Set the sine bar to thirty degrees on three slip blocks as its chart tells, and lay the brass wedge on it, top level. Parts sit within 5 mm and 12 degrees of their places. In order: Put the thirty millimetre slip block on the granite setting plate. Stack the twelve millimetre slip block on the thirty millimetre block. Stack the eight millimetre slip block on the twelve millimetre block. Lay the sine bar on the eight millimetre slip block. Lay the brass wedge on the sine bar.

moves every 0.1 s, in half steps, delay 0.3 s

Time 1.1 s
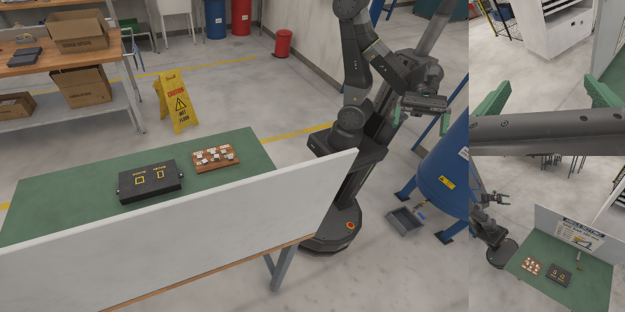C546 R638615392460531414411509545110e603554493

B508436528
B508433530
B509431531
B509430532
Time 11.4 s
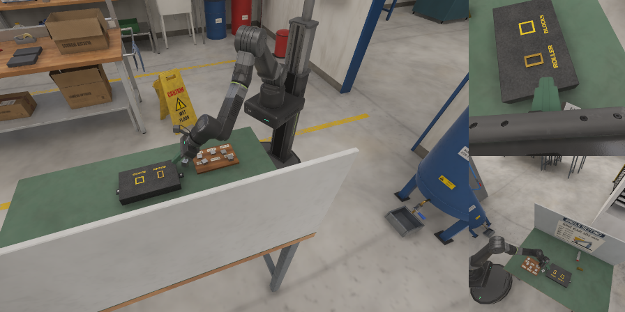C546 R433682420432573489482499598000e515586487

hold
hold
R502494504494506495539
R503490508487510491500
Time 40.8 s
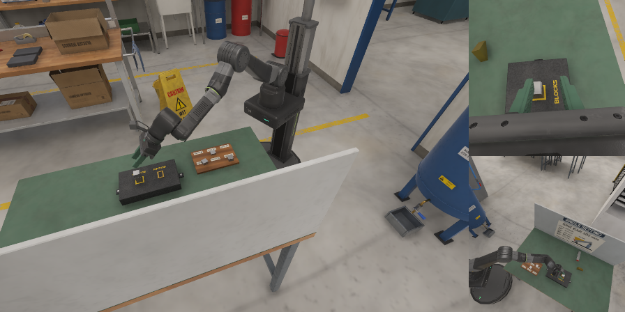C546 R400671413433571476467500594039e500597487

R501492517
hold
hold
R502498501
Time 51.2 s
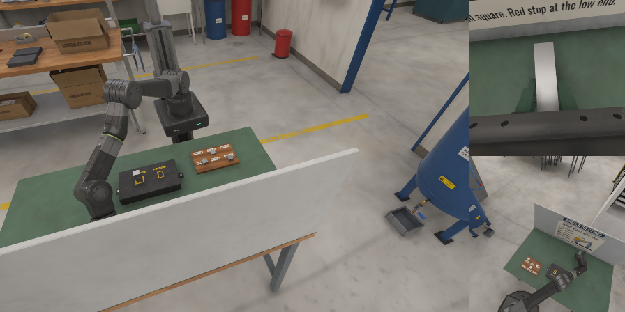C546 R407693325522579443405503469028e400611444

R506460552492534491500
R504464554492534491500
R505468556492534491500
R506472561492534494500
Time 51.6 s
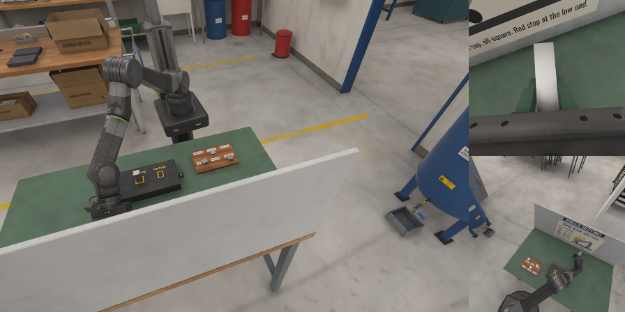C546 R408683333515572433401512491028e404595452

R505474562493536496500
R507476563493536499500
R504480566494536500500
R504484569494536500500
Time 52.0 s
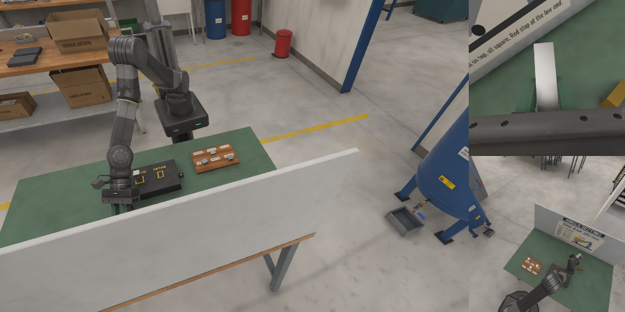C546 R408677345501568427403519517028e410582461

R506486570496536502500
R506484570496536505500
R506488573496536507500
R506490576495534509500
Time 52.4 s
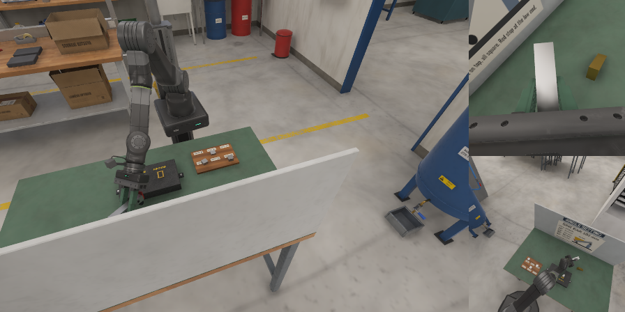C546 R409673359481565426411521541028e418573469

R507490575497534510500
R507494575498534512500
R507498575498534514500
R506502573500534516500
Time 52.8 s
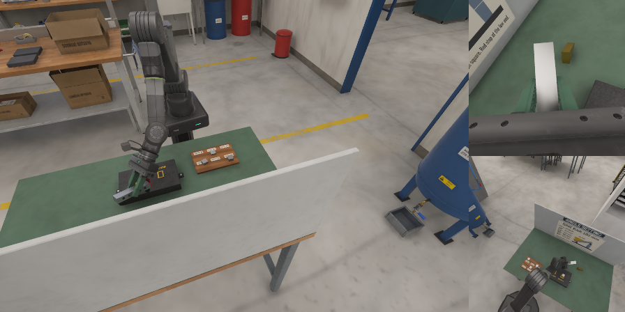C546 R409671375459561432425519563028e427568475

R507504572501532517500
R507508569503532518500
R507512563504530520500
R507516553504524520500
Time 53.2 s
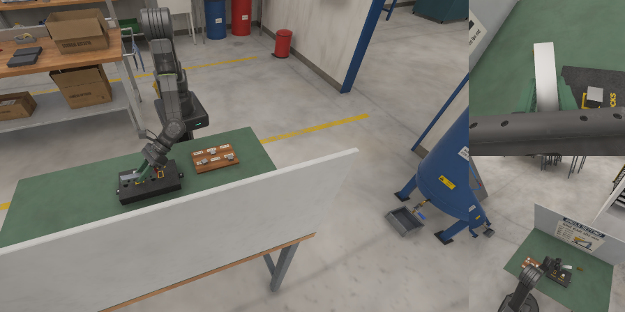C546 R410671391437556445442513580028e436567478

R505516541504520517500
R504514527502514513500
R504510517503510508500
R502506510
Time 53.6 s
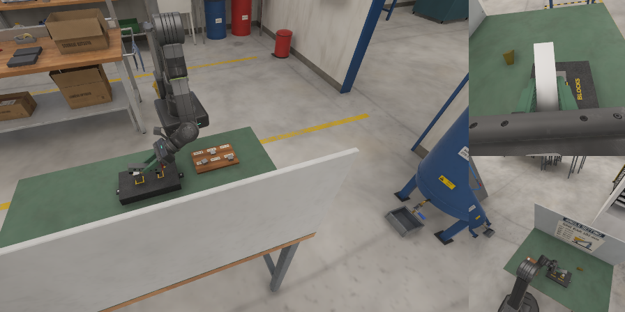C546 R411674405420547462459504591028e445571475

hold
R500496500499500502500
hold
hold
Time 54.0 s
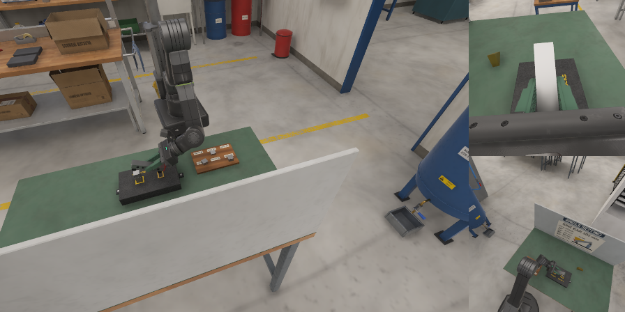C546 R411677409415543470467499594028e449574472

hold
hold
R500498500
hold
hold
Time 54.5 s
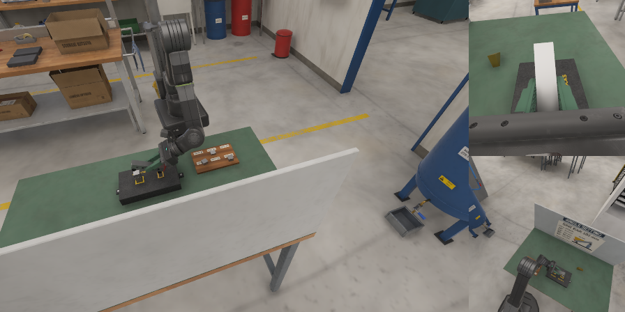C546 R411677409414542470467500594028e449575472

hold
R500504503498500499500
R500512503
R500518503500500500500
R500520503
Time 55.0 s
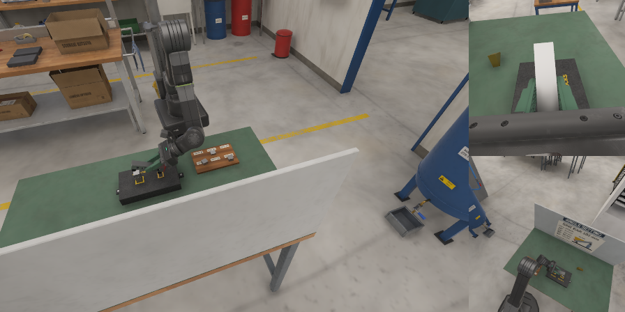C546 R411677409414542470467500594028e449575472

R500516503500500500500
R500508503
R500502503
hold
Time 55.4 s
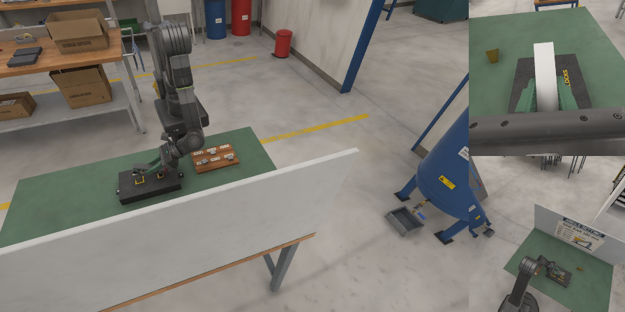C546 R411681409415543470467500594028e449577469

hold
hold
R500496503500500500500
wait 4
R499500502500500500515
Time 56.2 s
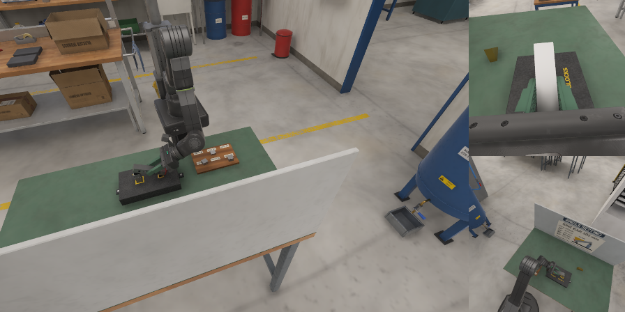C546 R411683409415543470467500594028e450578468

hold
hold
hold
hold
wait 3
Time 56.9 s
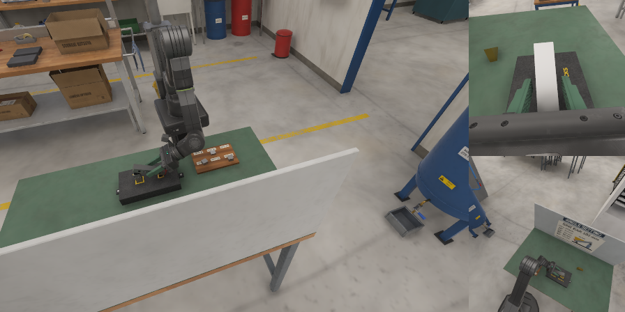C546 R411683409415543470467500594043e450578468

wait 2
R515480507501500498497
R529458509500500497500
R537434503501498493500
R533424489503496487500
R504440459503500481500
R470464427504504477500
R446488412509502477500
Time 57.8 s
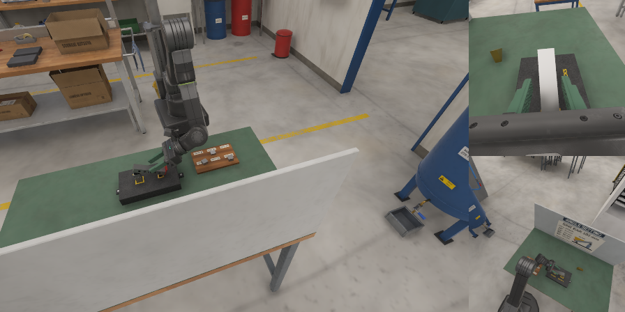C546 R416675409416545470466500594043e451573475

R440502413511500478500
R438514416510498479500
R437522417507494480500
R437530417506490481500
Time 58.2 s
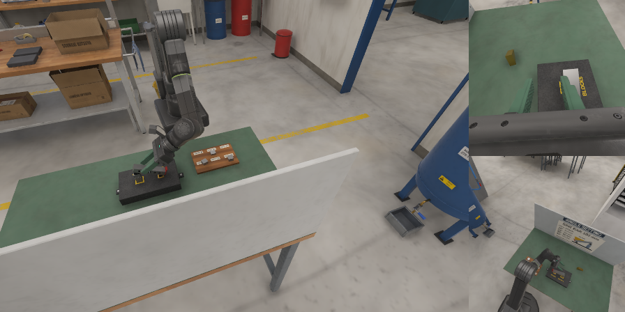C546 R412666396424559473467501594040e444569477

R438536418507488482500
R440544420506486484500
R444548424505484485500
R452550436503484490500
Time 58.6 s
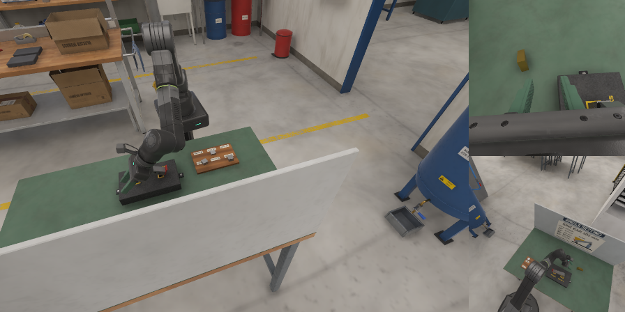C546 R399671377435572475464500593040e435577466

R462550449502484491500
R475542465502486494500
R486532480501490496500
R497516492
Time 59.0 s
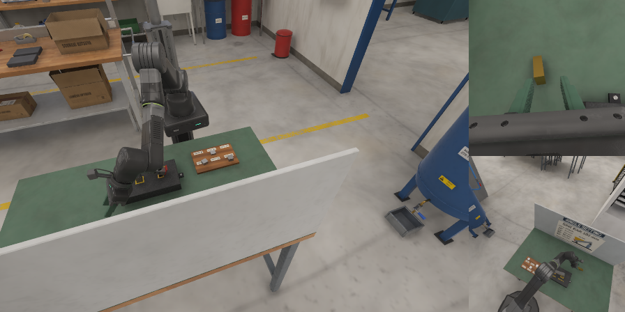C546 R387681360446579472454500589040e427588455

hold
R500498503500500500500
R500498503
hold
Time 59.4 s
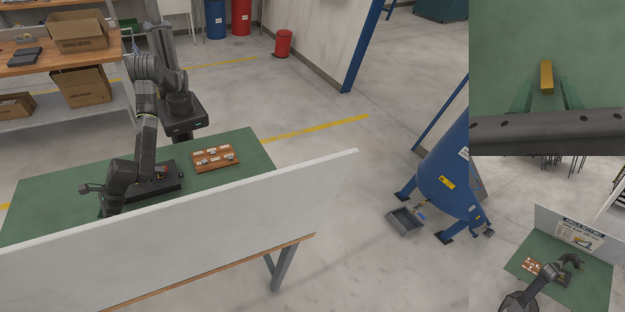C546 R383688354451582470448500585040e424594450

R500500503
R496514499
R491528495
R487542494
R487546494
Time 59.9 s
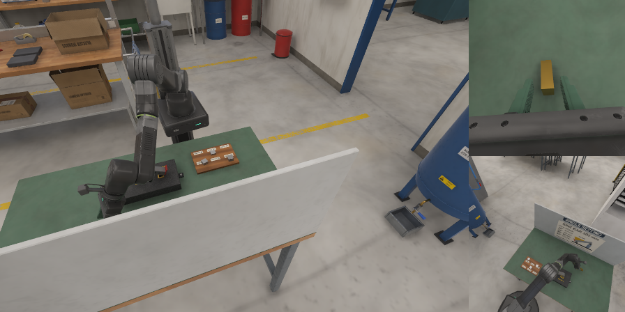C546 R383688354451582470448500585040e424595450

R490538494
R494524498
R497510500
hold
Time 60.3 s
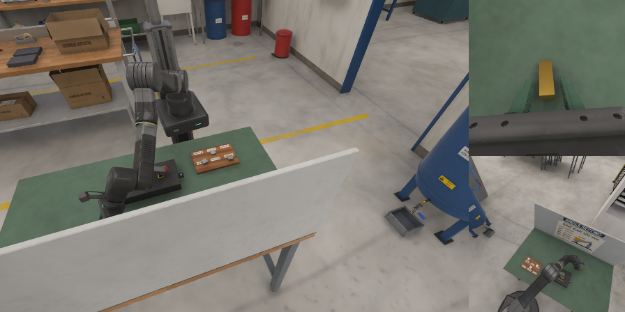C546 R380697352451582470448500585040e422600446

hold
hold
hold
hold
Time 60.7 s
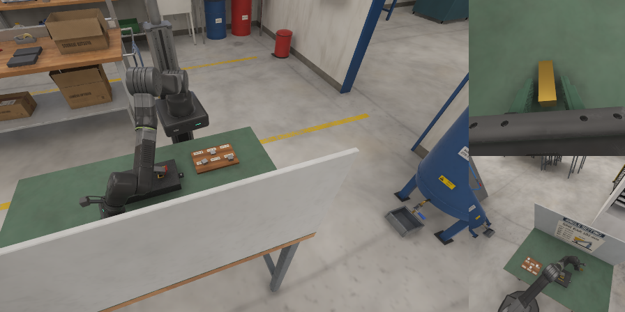C546 R379700351451582470448500585040e422603445

R502496504
hold
hold
hold
R500498503500500500460
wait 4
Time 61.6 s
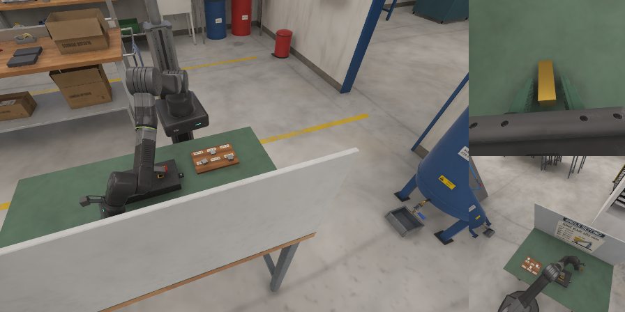C546 R380700352451582470448500585040e422603445

hold
R502494501
R502476504497502500500
R505450507495506503500
R511424518492512506500
R518408528489518507500
